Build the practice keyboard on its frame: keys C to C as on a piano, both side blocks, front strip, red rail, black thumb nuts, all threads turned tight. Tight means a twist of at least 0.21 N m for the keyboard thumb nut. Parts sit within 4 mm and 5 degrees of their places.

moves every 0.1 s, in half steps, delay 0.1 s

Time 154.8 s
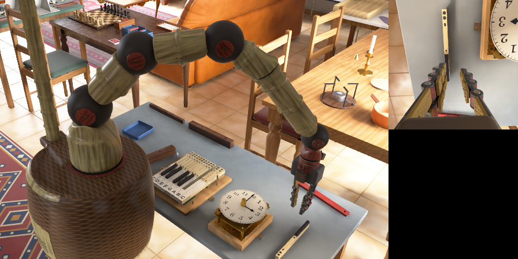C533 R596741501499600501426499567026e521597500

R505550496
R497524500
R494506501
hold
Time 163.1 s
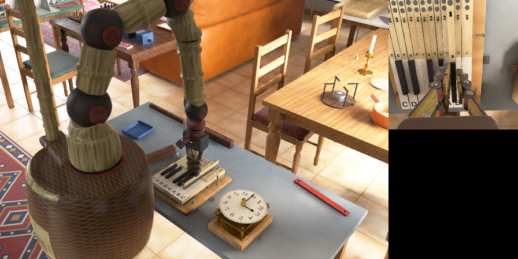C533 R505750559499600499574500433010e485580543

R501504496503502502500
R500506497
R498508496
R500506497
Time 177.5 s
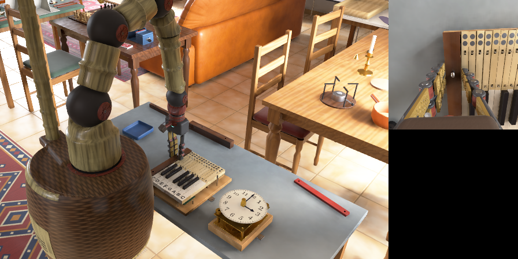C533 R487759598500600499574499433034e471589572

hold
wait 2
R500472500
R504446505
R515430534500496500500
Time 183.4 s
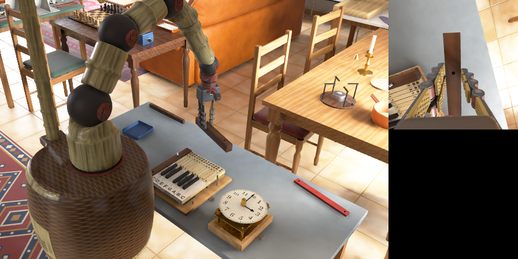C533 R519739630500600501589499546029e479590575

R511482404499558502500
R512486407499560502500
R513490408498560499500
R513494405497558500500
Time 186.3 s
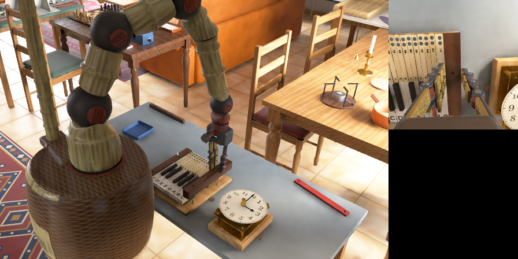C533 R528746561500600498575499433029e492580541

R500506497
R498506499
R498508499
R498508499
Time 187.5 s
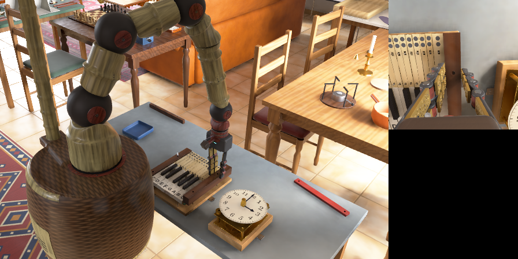C533 R528753561500600499575499433029e496585542

R498506499
R498508499
R500506497
R500506497
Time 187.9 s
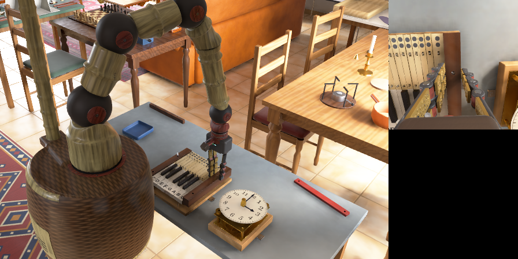C533 R528755561500600498575499433029e497587543

R498506499
R498508499
R498508499
R498506499
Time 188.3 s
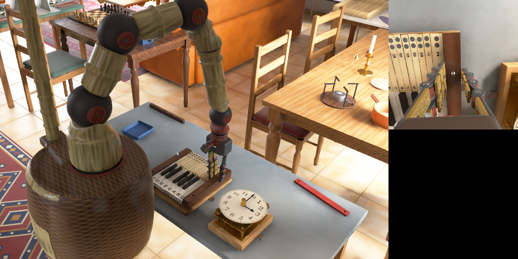C533 R528757561500600498575499433029e498589544

R498504499
hold
R498496499
hold
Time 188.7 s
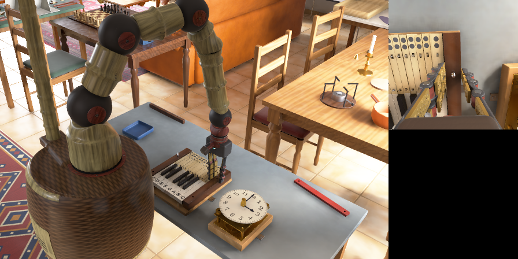C533 R528759561500600499575499433029e498590544

hold
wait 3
R500498497500500500510
R500498497500500500505
hold
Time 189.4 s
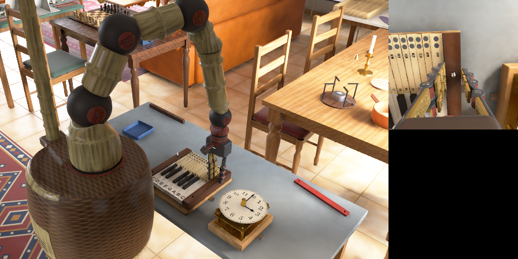C533 R528759561500600499575499434029e498590544

hold
hold
hold
hold
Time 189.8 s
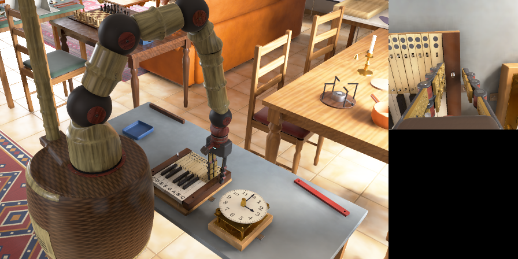C533 R528759561500600499575499433034e498590544

hold
R497474500
R495448506
R488432533
R472436561500498500494
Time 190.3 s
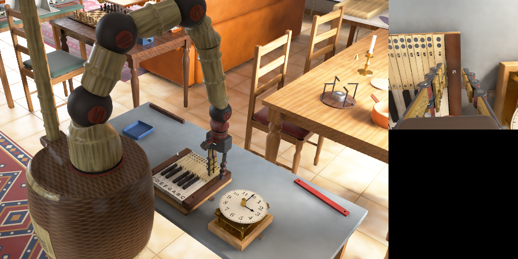C533 R527752562500600499575499433034e496586543

R461454593500492500500
R455472608500484500500
R453484617500474500500
R453486617502468501500
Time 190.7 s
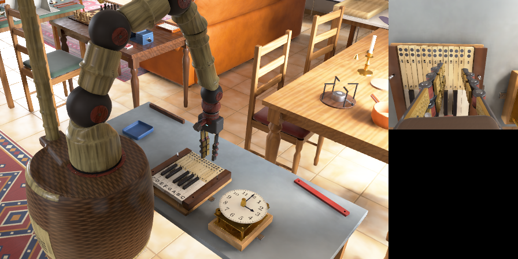C533 R519744582501600498580498440029e486580551

R451488613503462502500
R451488613503458502500
R453490614502454501500
R453494614502450501500
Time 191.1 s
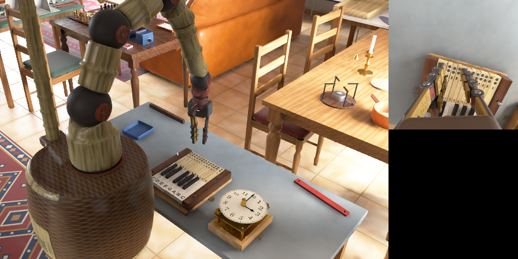C533 R509742606501600498593498464028e477581563

R454494615503448502500
R453496614503448502500
R453498614503448502500
R451502613502448501500
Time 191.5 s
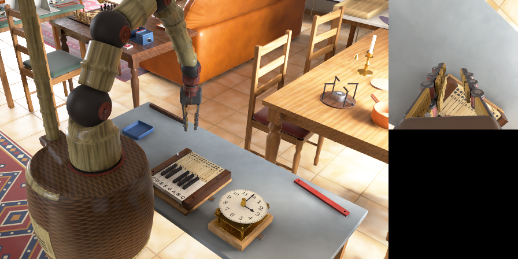C533 R499742631501600499600499501028e469586575

R453502614502446501500
R454504613502448501500
R454506613504450501500
R452510611504452501500
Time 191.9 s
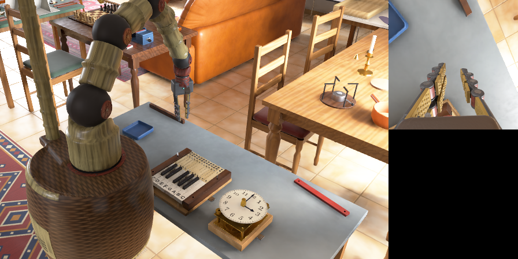C533 R490743655501600499593500538028e463595587

R452510611502456501500
R452512611502460501500
R454512613504464501500
R455512608504470501500
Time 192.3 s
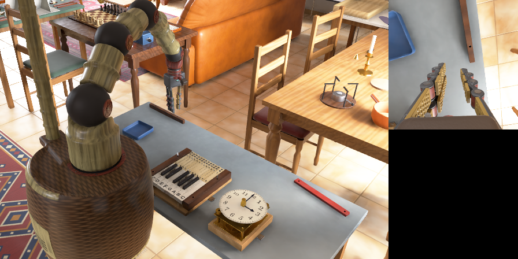C533 R479746679500600499576501565028e457609598

R457512602503480500500
R463516590503488500500
R474524563
R486526532
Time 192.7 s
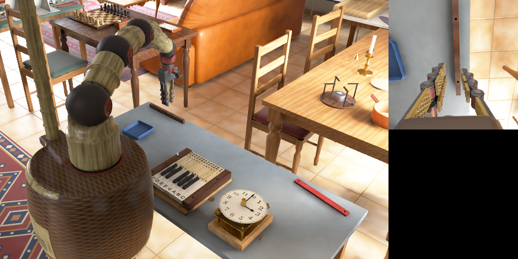C533 R471750700500600499567501575028e451629608

R496516509
hold
hold
R499496494
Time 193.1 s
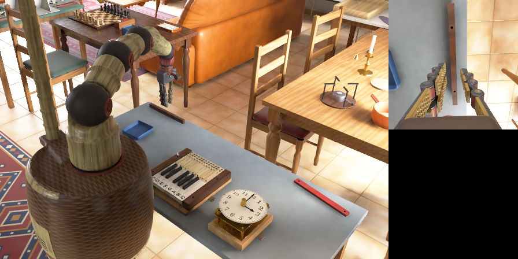C533 R470753703500600500567500574028e450637610

hold
hold
R501512496
R502530497
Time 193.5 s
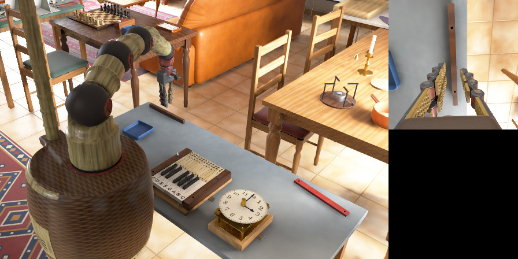C533 R470754703500600500567500574028e450637609

R502544494
R501544496
R499536494
R499524494
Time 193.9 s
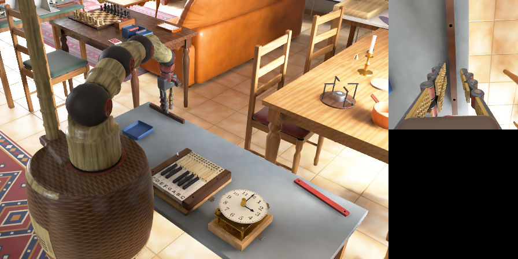C533 R470764703500600500567500574028e450646610

R500508497
hold
hold
R498496493500500500472
hold
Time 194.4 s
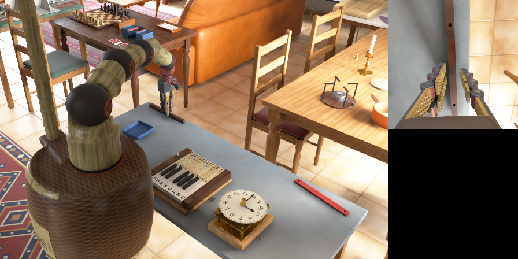C533 R470766704500600500567500574028e450650610

hold
hold
hold
hold
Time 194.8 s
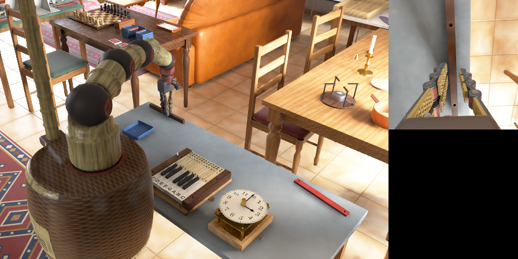C533 R470766703500600500567500574019e450650610

hold
hold
hold
hold
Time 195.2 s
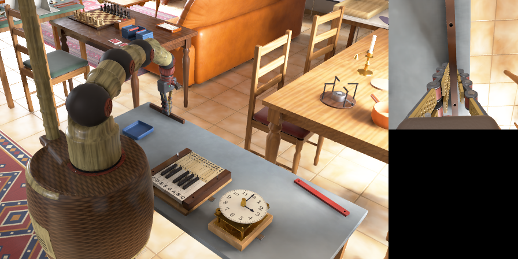C533 R470766703500600500567500574013e450650610

hold
hold
R499470494
R500444490
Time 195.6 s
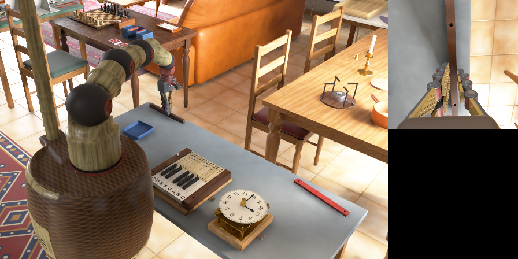C533 R470766703500600500567500574013e450650610

R501420476
R501418451
R502430427
R503450405
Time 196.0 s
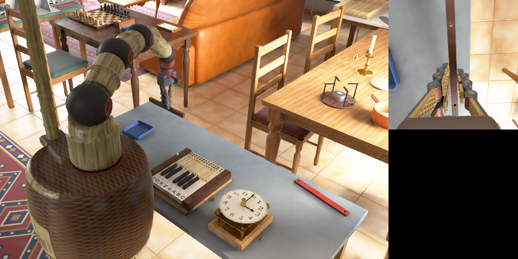C533 R470754699500600501567499574013e450631608

R502472390
R505478386
R504482384
R504482384
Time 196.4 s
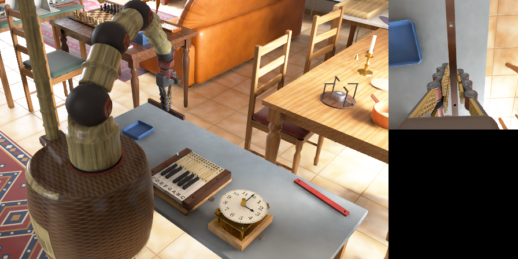C533 R471746678500600501567499574013e451608599

R504484384
R504484384
R504486384
R505486386
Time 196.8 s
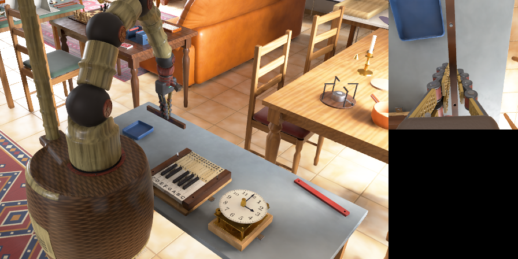C533 R472744654500600501567499574013e453593588

R506490385
R504492384
R504494384
R503494385
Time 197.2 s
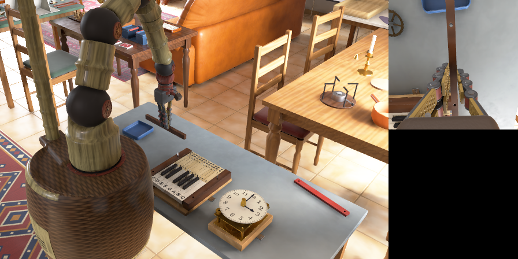C533 R473742630500600501567499574013e454583577

R504496384
R504498384
R504500384
R504502384
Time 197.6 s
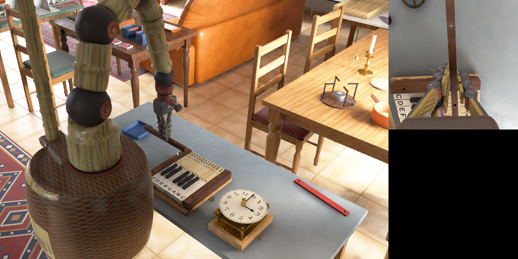C533 R474742606500600501567499574013e457576567

R504504384
R505506386
R505506386
R504508384
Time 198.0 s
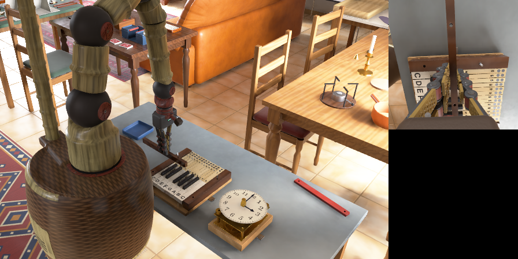C533 R475743582500600501567500574013e461573557

R504508384
R504508384
R505510389499500502500
R503514398
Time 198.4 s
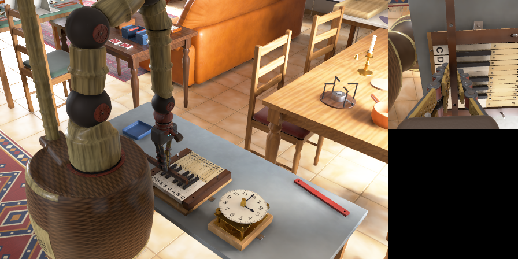C533 R476745558500600500567500574013e467572547

R503522425
R505528456
R501520481
R499506494e424516441
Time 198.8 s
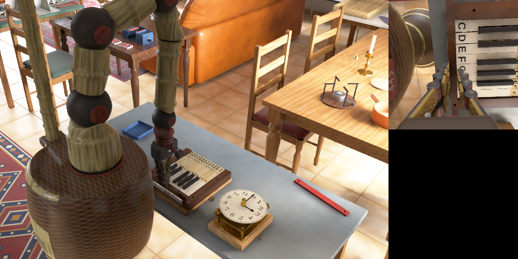C533 R477750542498600501567501574013e477577541

Re424508444
Re426506445
hold
hold
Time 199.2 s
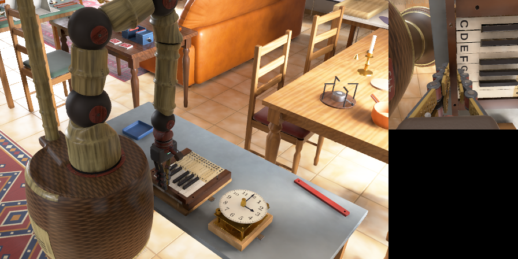C533 R477751542499600500567501574013e477578541

hold
R498498496
R495502496
R497506498
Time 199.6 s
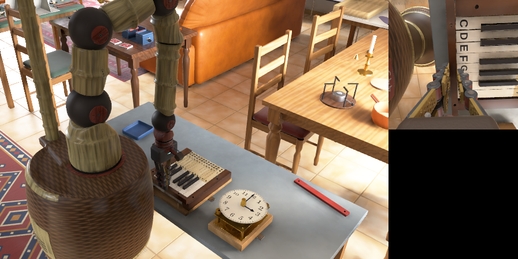C533 R477751542499600500567501574013e477578541

R500508497
R500508497
R498508496501500498500
R500508497
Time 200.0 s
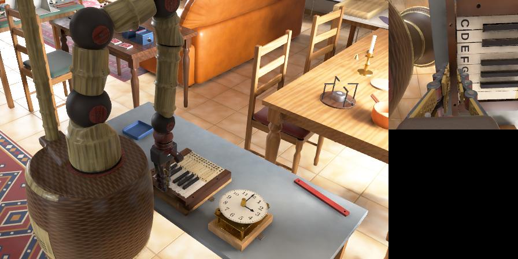C533 R477753542499600500567501574013e478580542

R500508497
R501508498
R500508500
R500508500
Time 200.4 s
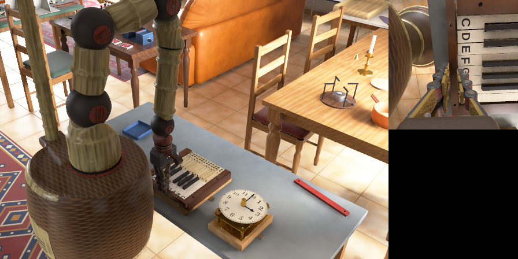C533 R477756542500600500567500574013e479582543

R500508500
R500508497
R500508497
R500508497
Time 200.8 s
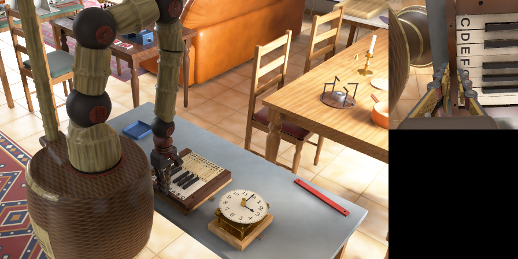C533 R477758542500600500567500574013e480585544

R500508497
R500496497
hold
hold
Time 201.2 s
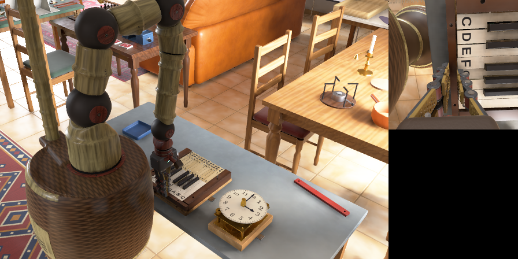C533 R477760542500600500567500574013e481586544

hold
hold
hold
R501492498
R501488498
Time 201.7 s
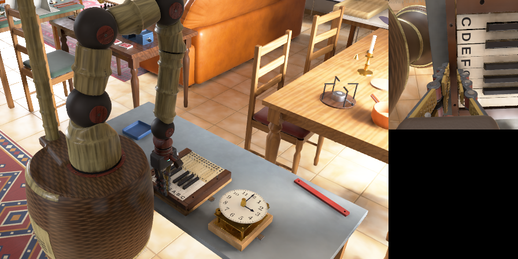C533 R477759542500600500567500574013e480586544

R500486497
R498488496
R500492497
hold
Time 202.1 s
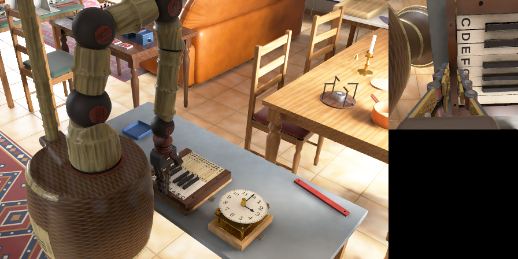C533 R477757542500600500567500574013e479584543

hold
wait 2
R498498499
R497502500
R497504500
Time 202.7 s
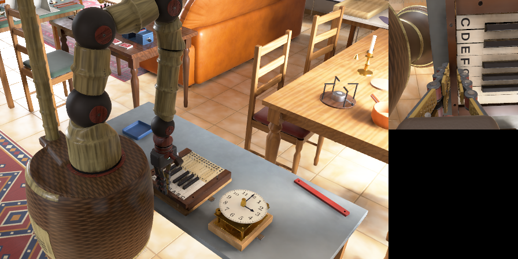C533 R477757542500600500567500574013e479583543

R498506499
R500506497
R500506497
R500506497
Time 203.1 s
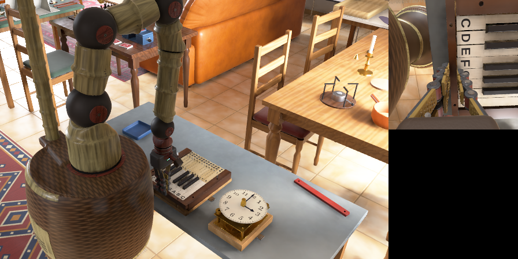C533 R476759542500600500567500574013e480585544

R500506497
R500506497
R501506498
hold
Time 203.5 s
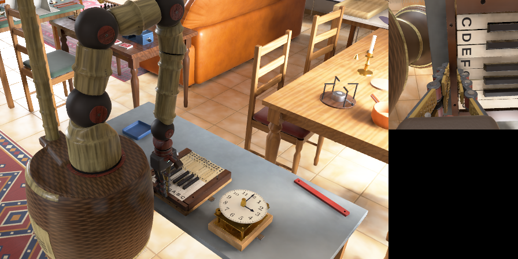C533 R476760542500600500567500574013e481587545

R498500499
hold
hold
R500498497502502501510
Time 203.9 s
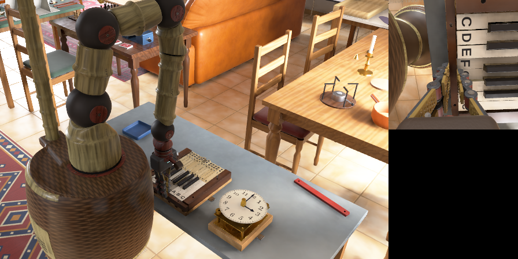C533 R477761542500600500567500574013e481588545

R500498497502502501507
hold
R500498497500500500500
hold
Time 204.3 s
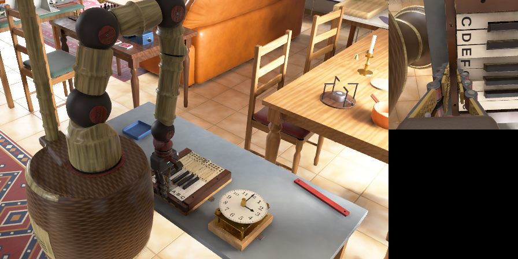C533 R476761542499600501567500574014e482588545

hold
hold
R498498499
hold
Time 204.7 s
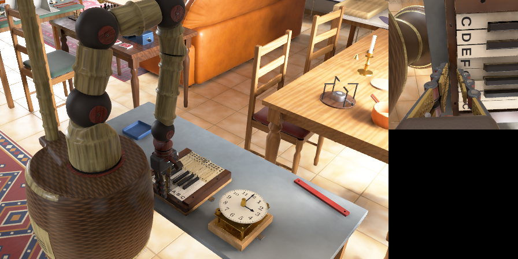C533 R477761542500600501567500574020e481588545

hold
hold
R502474497
R511450498
